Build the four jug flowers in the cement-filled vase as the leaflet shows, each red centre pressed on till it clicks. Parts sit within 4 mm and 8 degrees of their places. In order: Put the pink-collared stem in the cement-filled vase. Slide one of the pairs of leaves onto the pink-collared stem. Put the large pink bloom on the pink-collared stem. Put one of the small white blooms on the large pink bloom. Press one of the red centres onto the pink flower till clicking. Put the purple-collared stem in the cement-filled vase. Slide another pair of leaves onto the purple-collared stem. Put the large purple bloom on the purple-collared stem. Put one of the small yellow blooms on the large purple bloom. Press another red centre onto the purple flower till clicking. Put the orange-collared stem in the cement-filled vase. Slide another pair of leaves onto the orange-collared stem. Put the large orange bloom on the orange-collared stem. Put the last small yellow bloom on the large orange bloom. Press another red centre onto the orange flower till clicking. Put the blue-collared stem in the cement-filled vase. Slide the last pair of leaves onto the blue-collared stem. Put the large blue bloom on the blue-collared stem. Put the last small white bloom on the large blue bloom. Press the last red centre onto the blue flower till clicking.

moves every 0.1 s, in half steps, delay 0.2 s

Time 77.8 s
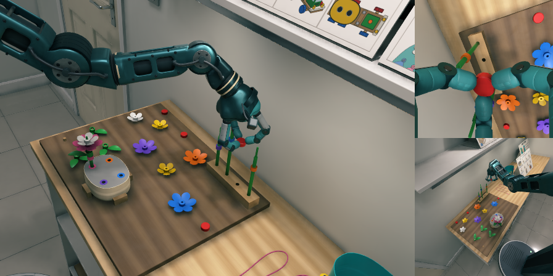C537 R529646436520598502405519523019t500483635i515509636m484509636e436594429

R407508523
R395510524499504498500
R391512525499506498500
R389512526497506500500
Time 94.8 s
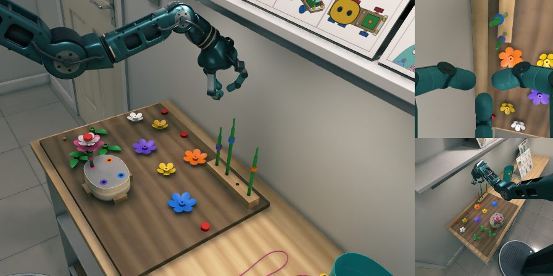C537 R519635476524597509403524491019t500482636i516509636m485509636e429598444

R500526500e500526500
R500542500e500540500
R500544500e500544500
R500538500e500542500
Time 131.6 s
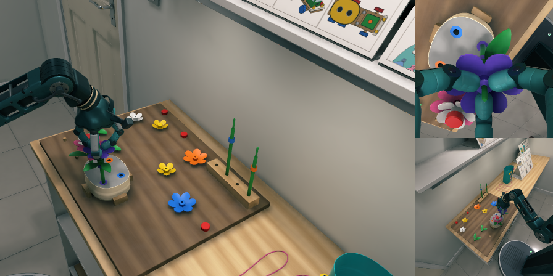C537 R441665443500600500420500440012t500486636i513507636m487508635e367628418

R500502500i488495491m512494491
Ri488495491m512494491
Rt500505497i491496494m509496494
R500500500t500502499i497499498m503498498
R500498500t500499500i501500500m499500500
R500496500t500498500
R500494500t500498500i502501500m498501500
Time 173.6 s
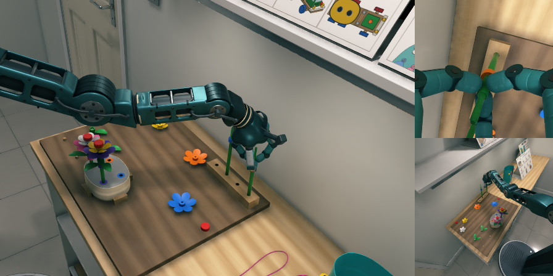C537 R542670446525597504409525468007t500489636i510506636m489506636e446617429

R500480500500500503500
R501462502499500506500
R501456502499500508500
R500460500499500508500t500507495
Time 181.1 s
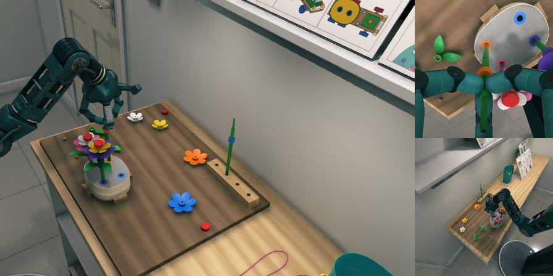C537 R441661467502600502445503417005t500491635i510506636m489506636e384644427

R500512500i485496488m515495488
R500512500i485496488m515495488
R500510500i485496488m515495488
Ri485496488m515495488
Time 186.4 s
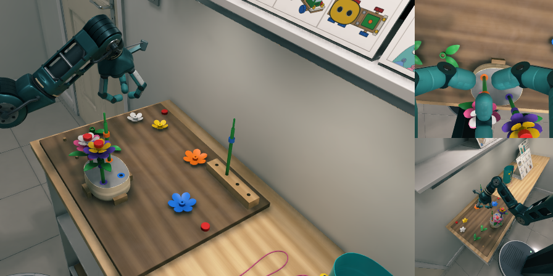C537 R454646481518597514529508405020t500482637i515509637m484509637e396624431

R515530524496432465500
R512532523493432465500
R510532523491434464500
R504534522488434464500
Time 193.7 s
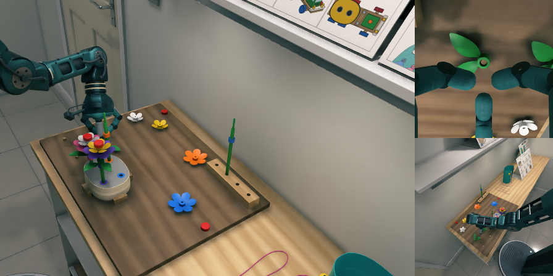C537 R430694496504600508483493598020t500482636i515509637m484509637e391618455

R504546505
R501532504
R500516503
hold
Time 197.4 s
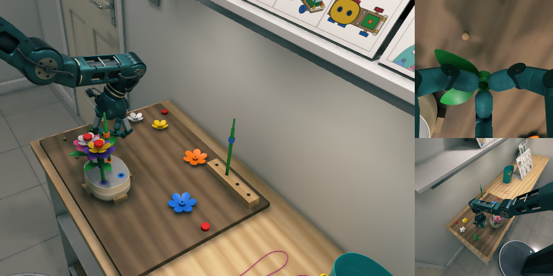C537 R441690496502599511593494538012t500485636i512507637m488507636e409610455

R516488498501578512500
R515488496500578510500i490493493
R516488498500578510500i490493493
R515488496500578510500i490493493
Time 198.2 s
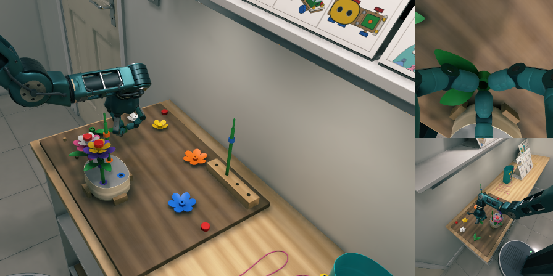C537 R447685495498599511570509430012t500485636i512507637m488507636e406617442

R515486496497578510500i490493492m509494493
R514486495497578510500i490493492m509494493
R515480494497578510500i490493492m509494493
R523470490497576510500i490493492m509494493
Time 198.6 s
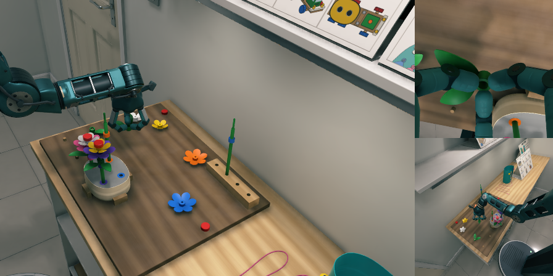C537 R451682494496599510519511402012t500485636i512507637m488507637e400621437

R527452482498558507500i490492492m509494493
R529428468498528504500t500508494i491492492m509494493
R515414454498508501500i491492492m509494493
R493412445i491492492m508494493
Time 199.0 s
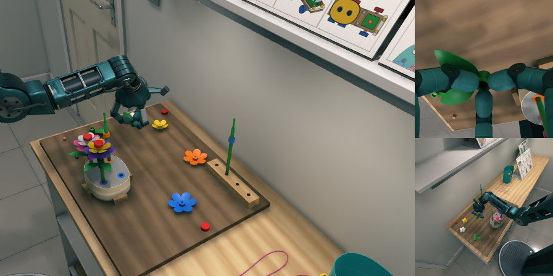C537 R455677493495599511470509405012t500485636i512507637m488507637e396623435

R468418441i491492492m508494493
R450424440i491492492m508494494
R441432442i491492492m508494494
R441438445i491492492m508494494
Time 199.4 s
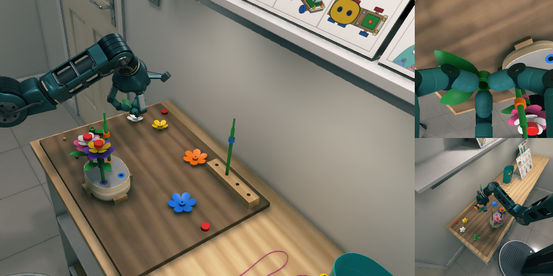C537 R455656481495599511463509408012t500485636i512507637m488507637e395624431

R448450454i491492492m508494494
R462466466i491492492m508494494
R477480480i491492492m508494494
R491492492i491492492m508494493
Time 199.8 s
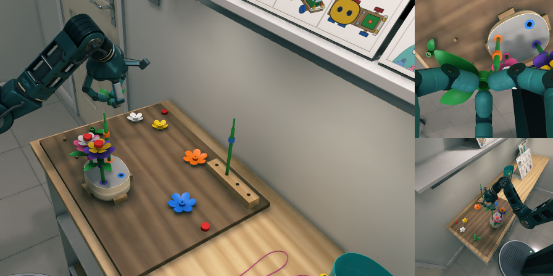C537 R443643469496599511463509408012t500485636i512507637m488507637e390627427

Ri491492492m508493494
Ri491492492m508493494
Ri491492492m508493494
R500508500498498501500i491492492m508493493
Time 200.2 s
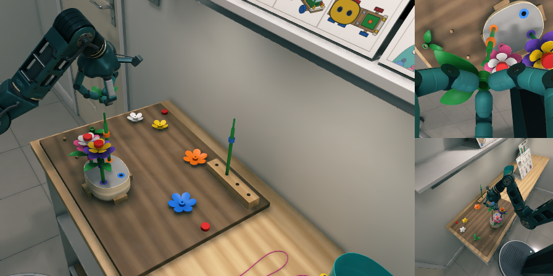C537 R440640467495599511463508407012t500485636i512507637m488507637e389627426

R500522500494498505500i491492492m508493493
R501534502494498505500i491492492m508493493
R503538500495500504500i491492492m508493493
R500540500i491492492m508493493
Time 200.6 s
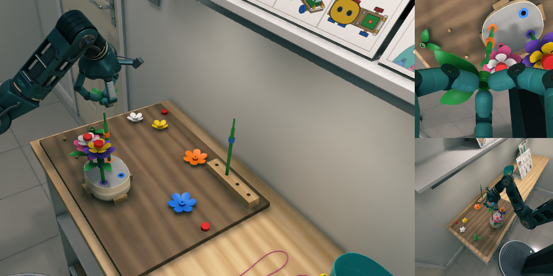C537 R440642467493599508464505407012t500485636i512507637m488507637e389627426

R500538500i491492492m508493494
R500536500i491492492m508493494
R499532498i491492492m508493493
R500522500i491492492m508493493
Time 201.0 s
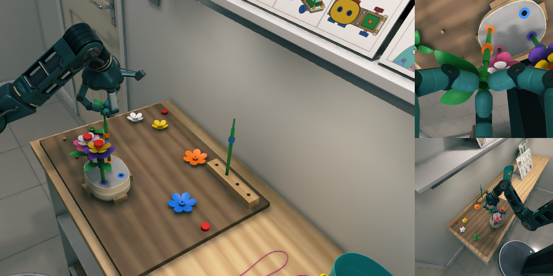C537 R440651467491599506464503407012t500485636i512507637m488507637e386627425

R500510500i491492492m508493493
Ri491492492m508493493
R500500500i491492492m508493493
Ri491491492m508493494
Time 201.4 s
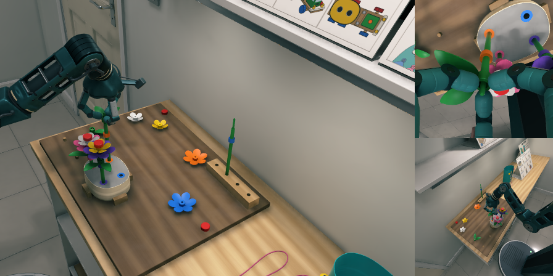C537 R440656467491599506464503407012t500485636i512507637m488507637e384628424

R500502500i491491492m508493494
R500506500501498502500i491491492m508493493
R500510500i491491492m508493493
R502512499i491491492m508493493
R500512500i491491492m508493494
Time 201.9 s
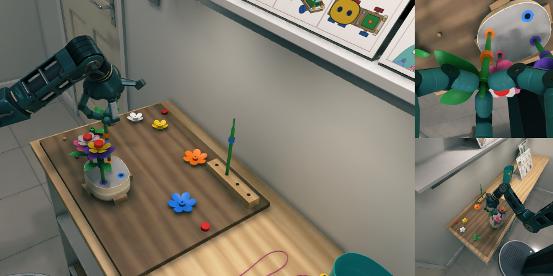C537 R440657467491599507465503406012t500485636i512507637m488507637e384628424

R500512500i491491492m508493494
R500512500i491491492m508493494
R500510500i491491492m508493494
R500510500i491491492m508493494
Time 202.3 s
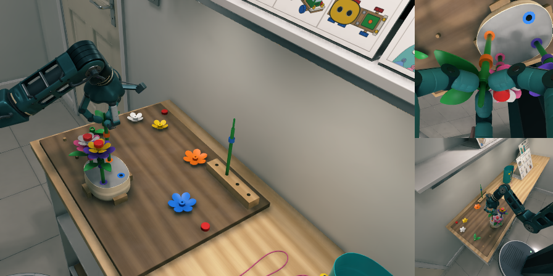C537 R440659467491599507465503406012t500485636i512507637m488507637e383628424

R500512500i491491492m508493494
R500512500i491491492m508493494
R500510500i491491492m508493494
R500512500i491491492m508493494
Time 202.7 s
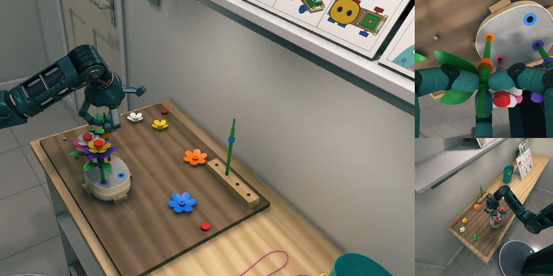C537 R440661467491599507465503406012t500485636i512507637m488507637e382628424

R500512500i491491492m508493494
R500512500i491491492m508493494
R500510500i491491492m508493494
R500508500i491491492m508493494
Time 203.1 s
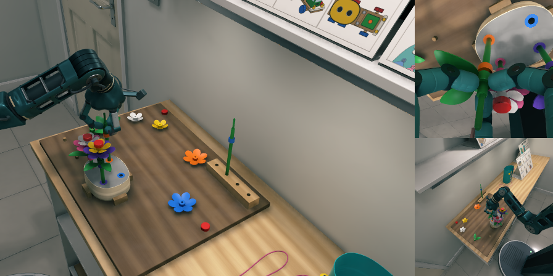C537 R440664467491599507465503406012t500485636i512507637m488507637e381628423

R500504500i491491492m507493494
Ri491491492m507493494
Ri491491492m507493494
Ri491491492m507493494
Rt500504497i495495496m504496497
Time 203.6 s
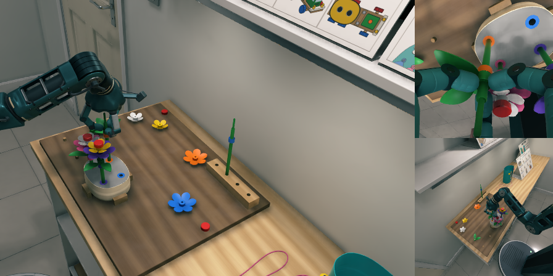C537 R440665467491599507465503406012t500485636i512507637m488507637e381629423

Rt500501500i499500500m501500500
Rt500499500i501500500m499500500
Rt500498500i502501500m498501500
Rt500497500i503501500m497502500
Rt500497500
Ri503502500m497502500
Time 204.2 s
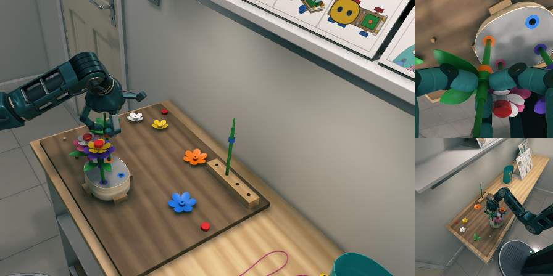C537 R440666467491599507465503406015t500484636i513508637m487507637e381629423

Ri502501500m498501500
R500488500t500500501
R500468500i500500499
R500446500
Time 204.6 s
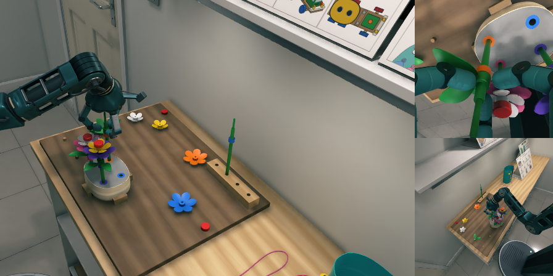C537 R440666467491599507465503406021t500482636i516509637m484509637e381629423

R500430500
R500430500
R500444500500500500500
R500464500
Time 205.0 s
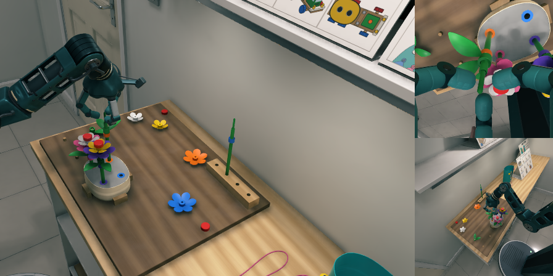C537 R440653467491599507465503407021t500482637i516509636m484509637e384628424

R500484500
hold
hold
hold
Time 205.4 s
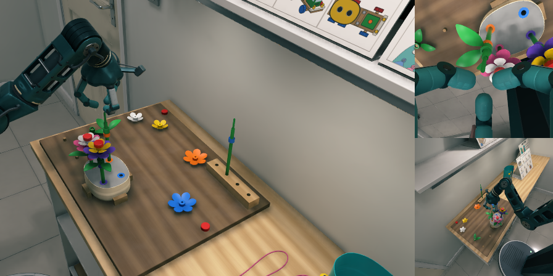C537 R440647467491599507465504407021t500482637i516509636m484509637e388627426

R519502508
R540504517499502498500
R566508528498502497500
R585510536495502494500
R596510540496504491500
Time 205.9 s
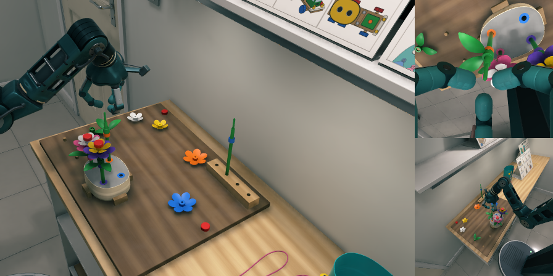C537 R444647468492599507464503407021t500482637i516509636m484509637e391626427

R597510542496504488500
R599508541495504486500
R599508541495506486500
R597510542496506488500
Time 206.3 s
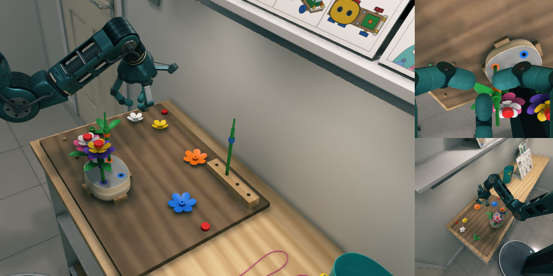C537 R464650476497600503462502407021t500482637i516509636m484509637e404620434

R599510541496504488500
R595510539496504488500
R588508536497504490500
R566506528
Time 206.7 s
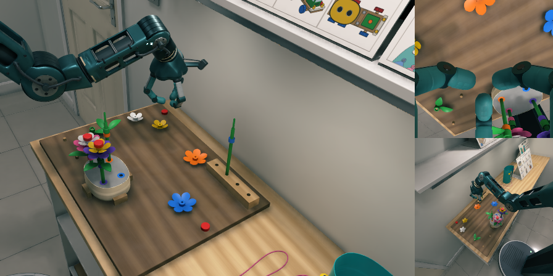C537 R485652485504600499459501409021t500482637i516509636m484509637e418610442

R544502519501500494500
R522502509
R507500502500500497500
hold
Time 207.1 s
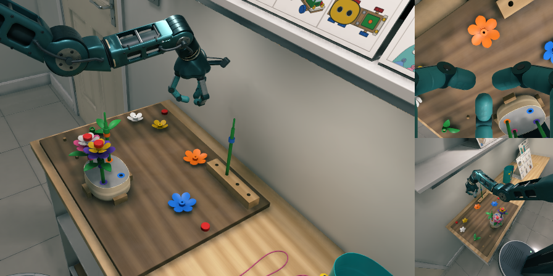C537 R500653491508600497457501410021t500482637i516509636m484509637e428598448

hold
hold
R500508500
R500518500e500518500
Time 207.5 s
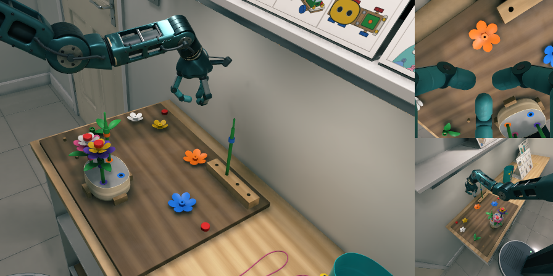C537 R501653491509600497457501410021t500482637i516509636m484509637e429597448

R500532500e500534500
R500542500e500544500
R500550500e500542500
R500550500e500540500
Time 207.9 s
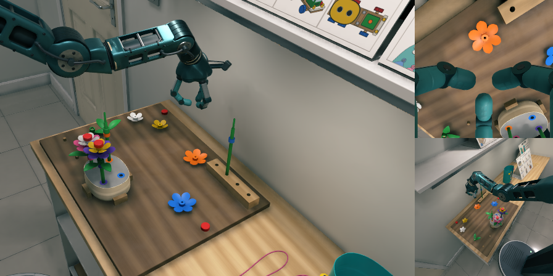C537 R501656491509600497457501410021t500482637i516509636m484509637e429601448

R500542500e500540500
R500538500e500540500
R500540500e500540500
R500540500e500540500
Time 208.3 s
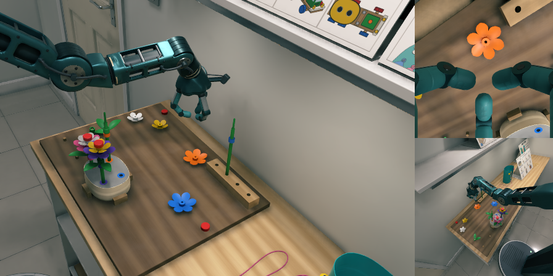C537 R501667492509600497457501410021t500482637i516509636m484509637e429610448

R500540500e500540500
R500540500e500540500
R500540500e500540500
R500540500e500540500
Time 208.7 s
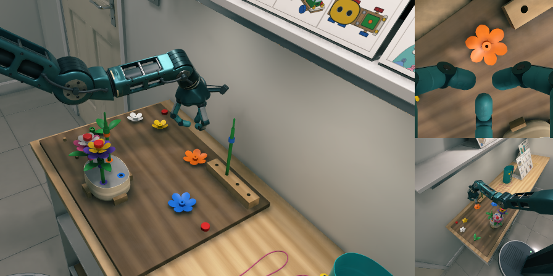C537 R501676492510600497457501410021t500482637i516509636m484509637e429618448

R498538501e500542500
R498538501e500542500
R500538500e500540500
R500530500e500540500
